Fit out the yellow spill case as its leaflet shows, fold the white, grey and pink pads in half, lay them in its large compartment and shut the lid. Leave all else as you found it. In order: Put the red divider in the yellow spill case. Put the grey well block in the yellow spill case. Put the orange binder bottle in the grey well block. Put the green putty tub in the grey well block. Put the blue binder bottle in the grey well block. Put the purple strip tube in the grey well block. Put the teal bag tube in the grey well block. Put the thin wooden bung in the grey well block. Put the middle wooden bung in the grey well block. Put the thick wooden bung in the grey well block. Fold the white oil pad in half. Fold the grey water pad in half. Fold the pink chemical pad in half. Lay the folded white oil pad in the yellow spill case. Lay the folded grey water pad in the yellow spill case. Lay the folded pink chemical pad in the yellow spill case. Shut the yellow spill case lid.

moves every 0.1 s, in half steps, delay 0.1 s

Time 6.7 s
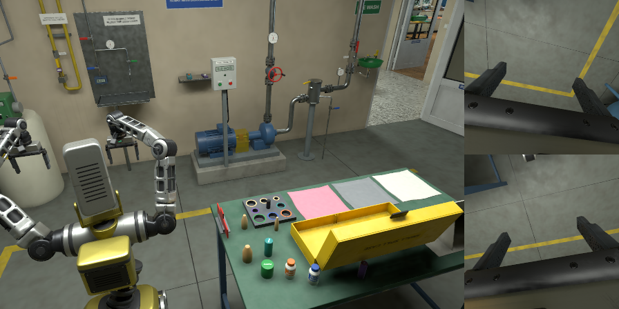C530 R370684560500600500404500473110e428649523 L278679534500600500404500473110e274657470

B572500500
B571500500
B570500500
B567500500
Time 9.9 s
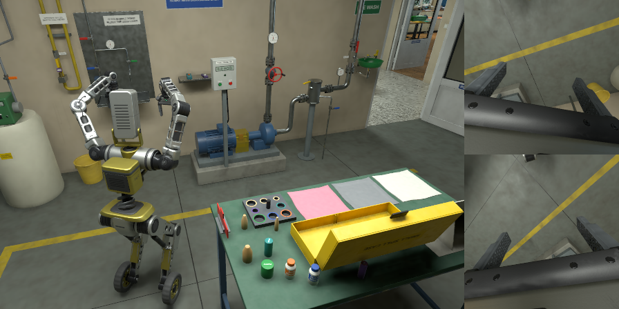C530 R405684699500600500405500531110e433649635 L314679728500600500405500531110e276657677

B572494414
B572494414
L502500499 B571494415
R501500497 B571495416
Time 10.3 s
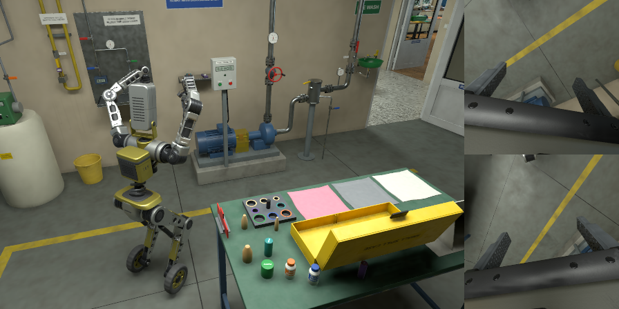C530 R439684711500600500416500554110e450649642 L359679763500600500416500554110e308657723

B569495418
B567495421
B564495424
B561496427
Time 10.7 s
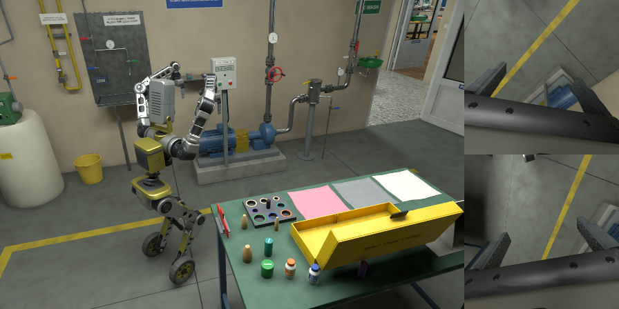C530 R473684715500600500431500573110e467649645 L408679784500600500431500573110e350657758

R500500500 B558497431
B554497436
B550497441
L497498499 B545498446
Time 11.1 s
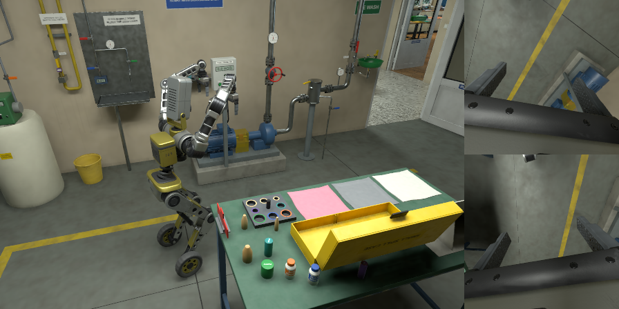C530 R502684711500600500448500585110e482649644 L453679793500600500448500585110e390657779

B540498452
B535499459
R498500501 B529499466
B523500472
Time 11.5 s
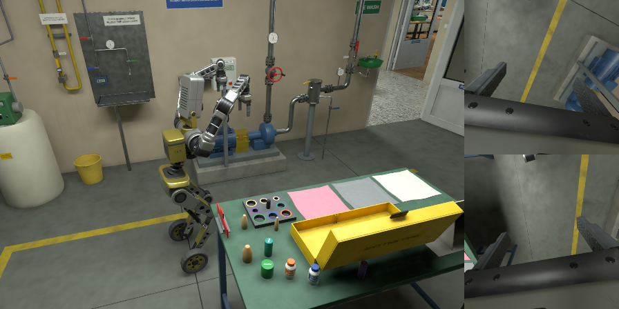C530 R522684705500600500461500592110e492649642 L485679793500600500461500592110e421657788

B518500479
L497500499 B512500486
R498498501 L496500502 B506500493
B504500498
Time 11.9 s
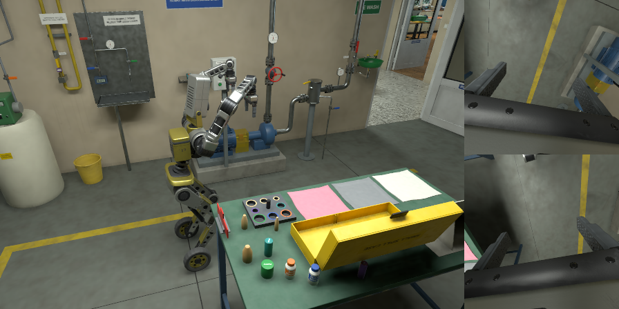C530 R531684701500600500467500594110e496649641 L500679791500600500467500594110e435657791

B509500500
B518500500
B528500500
B537500500
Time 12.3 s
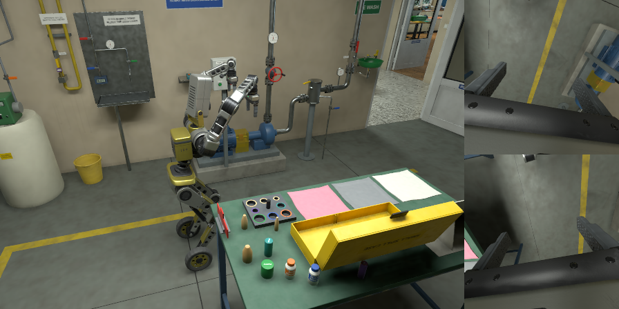C530 R534684702500600500467500595110e500649642 L503679793500600500467500595110e439657793

R503502501 L503502501 B544500499
B551500499
B557500499
B562500500
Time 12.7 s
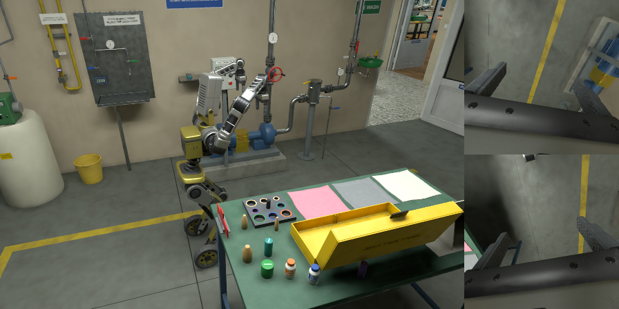C530 R551684708500600500468500595110e517649648 L520679798500600500467500595110e456657799

B565500499
B568500499
B570500499
B571500500
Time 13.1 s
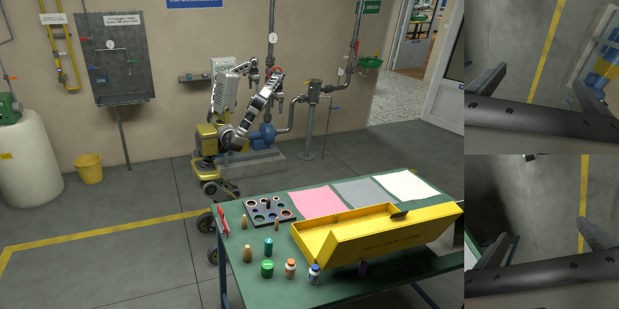C530 R577684717500600500468500595110e543649656 L547679807500600500468500595110e483657807

B571500500
B569500499
B566500499
B562500499
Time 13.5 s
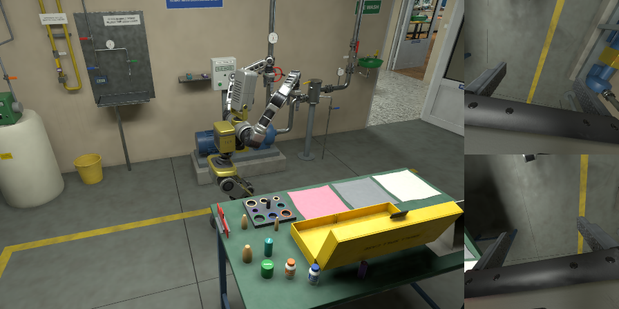C530 R606684726500600500468500595110e572649666 L576679817500600500468500595110e512657817

B558500499
B552500499
B545500500
B537500500
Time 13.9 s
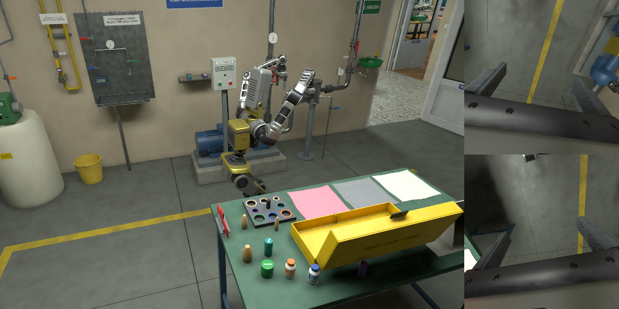C530 R630684734500600500468500595110e595649674 L600679825500600500468500595110e536657825

B529500500
B521500500
B512500500
B504500499
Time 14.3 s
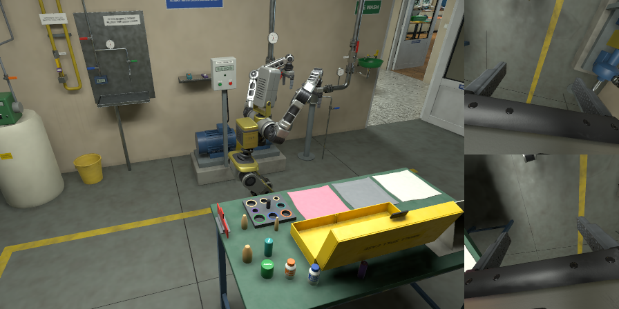C530 R643684738500600500468500595110e608649678 L613679829500600500468500595110e548657829

B501500495
B502500489
B504500481
B506500474
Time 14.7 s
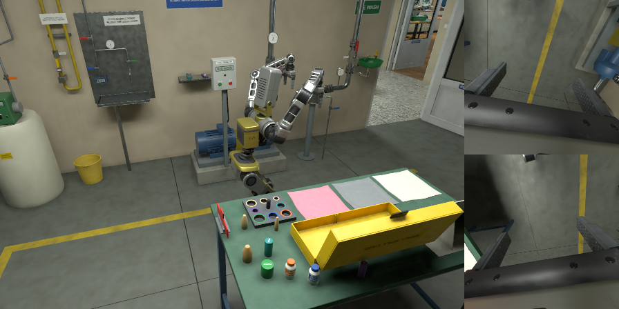C530 R644684737500600500470500595110e608649678 L615679828500600500470500595110e551657830

B507499468
L502500499 B509499462
R501500497 B510500456
B511500450
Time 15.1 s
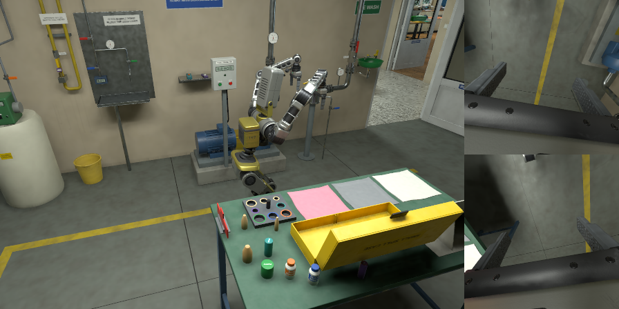C530 R647684729500600500478500598110e606649672 L627679822500600500478500598110e563657829

L500500500 B512499444
B513499439
L501500497 B513499434
R500500500 B514499430
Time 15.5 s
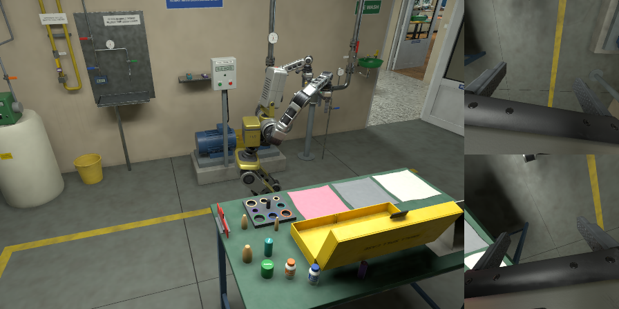C530 R651684713500600500495500600110e602649664 L646679808500600500495500600110e585657826

B516499426
B517499423
L502500499 B517499420
B517499418
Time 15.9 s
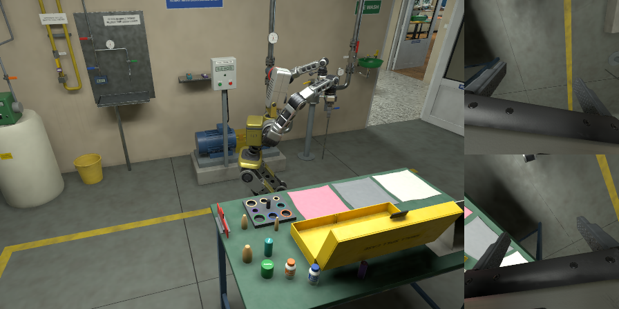C530 R652684691500600500516500599110e593649654 L668679785500600500516500599110e612657816

B517499416
B518498415
B518498414
R499500498 B518499414
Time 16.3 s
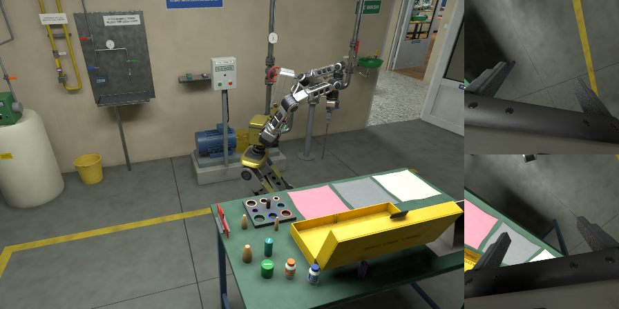C530 R647684667500600500540500592110e581649646 L686679754500600500540500592110e639657798

B518499414
B518499415
B518498417
B517498419
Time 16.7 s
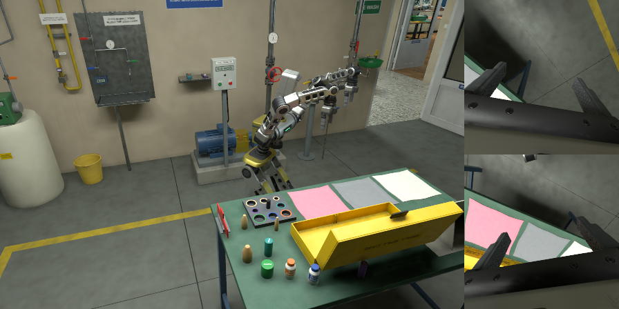C530 R636684644500600500562500578110e567649640 L696679719500600500562500578110e662657773

B516499422
B515499425
B515499429
B514499433
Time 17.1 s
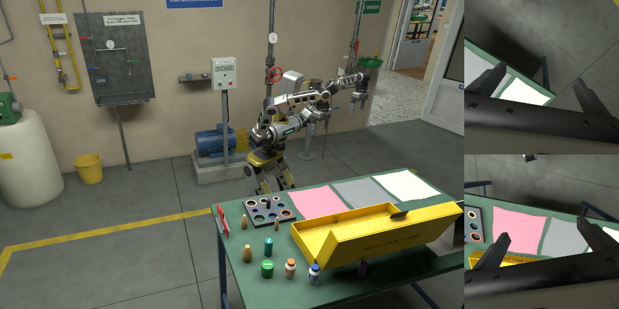C530 R621684626500600500579500562110e553649639 L697679685500600500579500562110e676657745

B513500437
R501500502 B512500442
B511499448
B510499454
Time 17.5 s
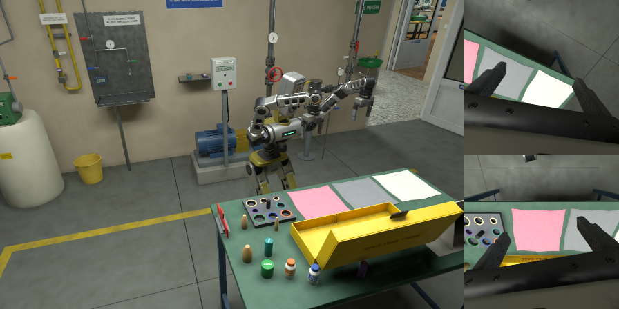C530 R606684615500600500589500546110e542649640 L692679658500600500589500546110e683657721

B509500460
L501500502 B507500466
B506500472
L501500502 B505500479
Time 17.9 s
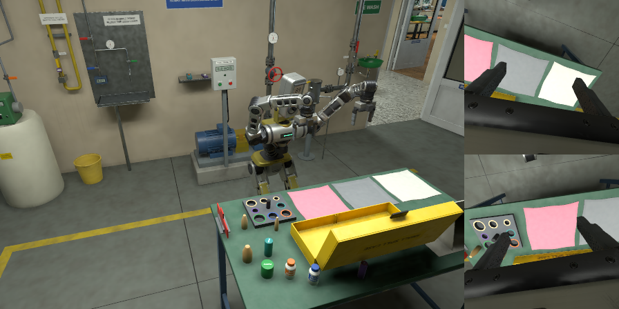C530 R596684609500600500594500534110e535649642 L686679641500600500594500534110e684657705

L501500502 B503500486
R503500501 B501500493
hold
hold
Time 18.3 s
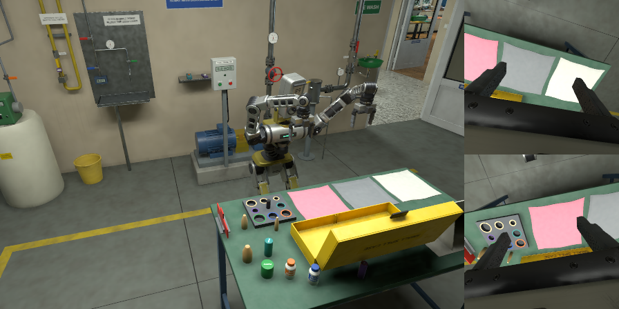C530 R592684607500600500595500530110e532649643 L683679635500600500595500530110e685657699

R502500499
hold
hold
R499500498 L503500496
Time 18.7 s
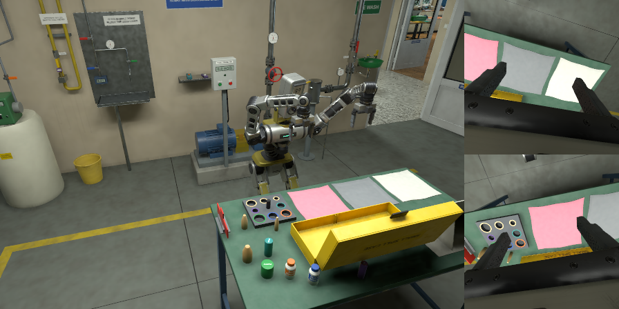C530 R592684607500600500595500530110e532649643 L683679635500600500595500530110e685657699

R498500488497500499500 L513504486495500498500
R497500474492500498500e495508487 L527510469489502497500
R496500459486500496500e491512480 L542516452484504495500
R496498447484500495500e492510482 L552518437479504495500
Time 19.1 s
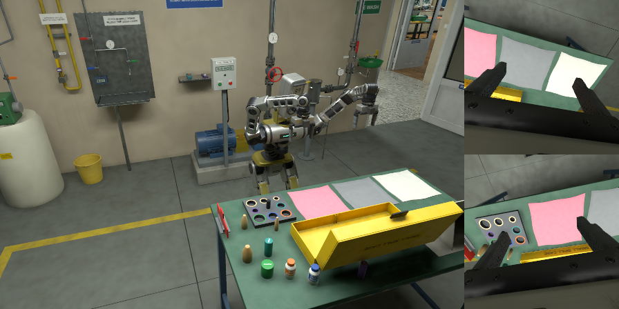C530 R592684603501600496595500530110e532650642 L687680631502600495596500529110e685658698

R496498443484500495500e491512480 L556520433477504495500
R494498444484498495500e490514478 L557520434477504495500
R494500444483498493500 L556518435477504495500
R495498446483500493500 L556516433477504495500
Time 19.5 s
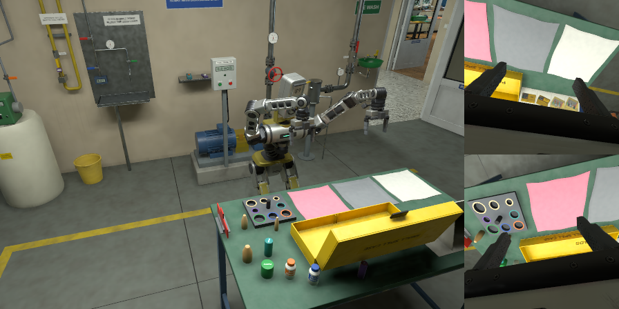C530 R591684591505599484595500531110e530652637 L699684617505598479597501526110e688661694

R494498444484500495500 L556518433476504493500
R494498444482500496500 L556518433476504493500
R494498444482500496500 L556518433477504495500
R495498446483500493500e489516481 L555516433475504496500
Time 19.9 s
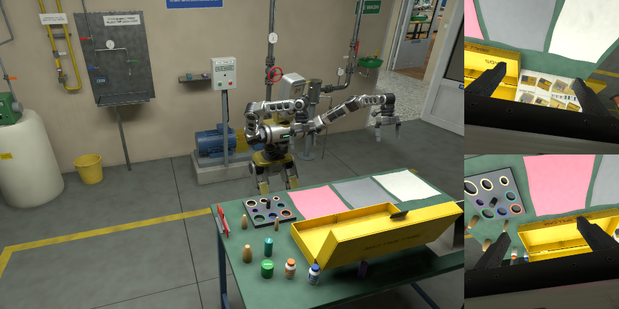C530 R590684579509596472595500531110e529654634 L711688603508592462597501523110e691666689

R494498444483500493500 L555516433475504496500
R493498445484500495500 L556516433476504493500
R495496446482498496500 L555516433476504493500
R496498447484498495500 L553516434477502495500
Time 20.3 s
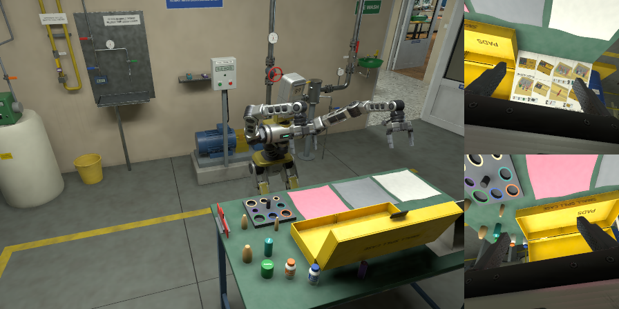C530 R588683567513591461595500531110e528657631 L724692589510584447598500520110e692672681

R495498457486500496500 L542510447482502496500
R495498471491500496500 L530508463486502496500
R497498486495500498500 L515502482
R500500496
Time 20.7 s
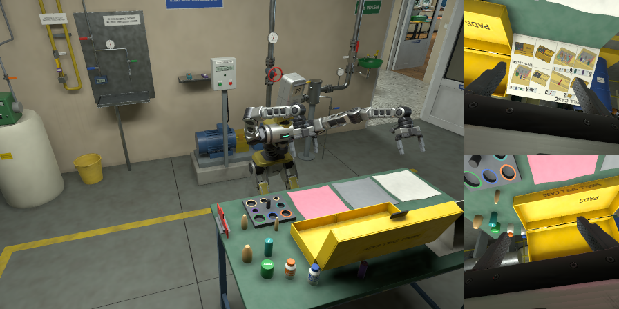C530 R588683559516587453595500532110e527659629 L732694580512577437598500518110e690678672

hold
hold
R500498500
R500490500e499488503 L500490500e504496500
R500474500e499472503 L500474500e504480500
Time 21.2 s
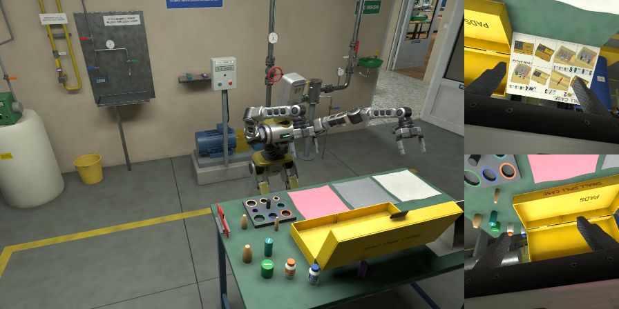C530 R588683559515587453595500531110e527659629 L732694579512577437598500518110e690679671

R501458502e499458503 L500458500e499462498
R501448502e503454501 L500450500e493454492
R500446500e503454501 L499446498e493456492
R499450498e503454501 L499452498e498456496
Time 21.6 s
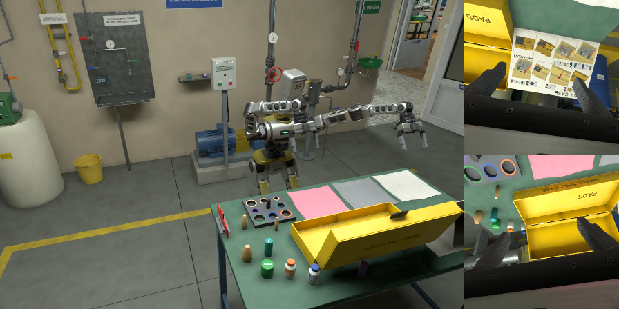C530 R588674559515587453595500531110e528651629 L732686579512577437598500518110e690672670

R500460500e498456501 L500458500e502454504
R500472500e493460499 L500470500e508458511
hold
R500498500
